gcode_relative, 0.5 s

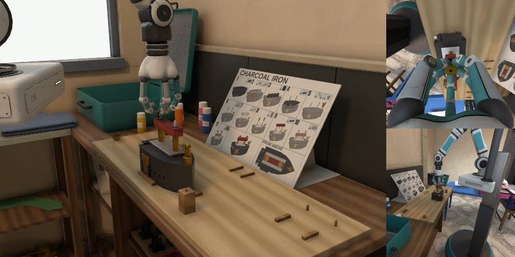R 405 204 194, 0 -1 -100, 82 -57 1, 22, tips 0 -17 147, 17 -6 146, 11 16 147, -12 16 146, -18 -6 146. Base. Camera 398 -746 428, 10 95 -29, 99 -10 -1

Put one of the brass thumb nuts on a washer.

G91 G1 X1.2 Y-0.3 Z-0.1 A0.7 B0.0 C-55.8 S6.8
